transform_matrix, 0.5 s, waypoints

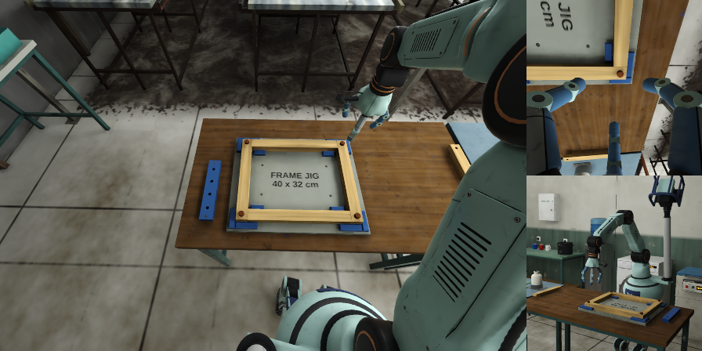R 545 33 178, 9 1 -100, 95 -29 8, 88, tips 0 -52 147, 45 26 146, -45 26 146. Base. Camera 36 224 669, 47 11 -88, 22 -98 0
matrix: 0.290 0.953 0.089 0.545 0.957 -0.292 0.006 0.033 0.032 0.084 -0.996 0.178; gripper: 0.088; thumb: 0.000 -0.052 0.147; index: 0.045 0.026 0.146; middle: -0.045 0.026 0.146
base: 0.000 0.000 0.000

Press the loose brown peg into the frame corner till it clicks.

matrix: 0.276 0.917 0.289 0.476 0.956 -0.294 0.018 0.029 0.101 0.271 -0.957 0.187
